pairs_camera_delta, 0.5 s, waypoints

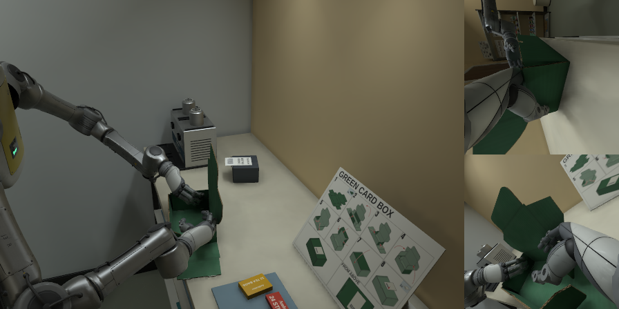R -123 206 1259, -29 -24 93, 95 -17 26, 52, tips 13 17 134, 25 85 135, 6 85 135, -11 85 131. L -130 165 1471, 82 47 34, -13 -43 90, 14, tips 17 -39 134, 24 -71 135, 7 -67 135, -11 -65 131. Base. Camera 1651, -1 -90 -43

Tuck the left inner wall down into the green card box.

R: position x=-1 y=+7 z=+3 rotation rx=+0.0 ry=-0.9 rz=+1.4 grip=+1 thumb thumb_x=+0 thumb_y=+0 thumb_z=+0 index index_x=+0 index_y=-1 index_z=+0 middle middle_x=+1 middle_y=+1 middle_z=+1 ring ring_x=-8 ring_y=+1 ring_z=+0 | L: position x=+6 y=+8 z=+5 rotation rx=+0.0 ry=+0.7 rz=+0.3 grip=-14 thumb thumb_x=+0 thumb_y=-11 thumb_z=-4 index index_x=+0 index_y=+6 index_z=-2 middle middle_x=+0 middle_y=+5 middle_z=-2 ring ring_x=+0 ring_y=+0 ring_z=+0 | base forward=+0 left=+0 turn_left=+0.0
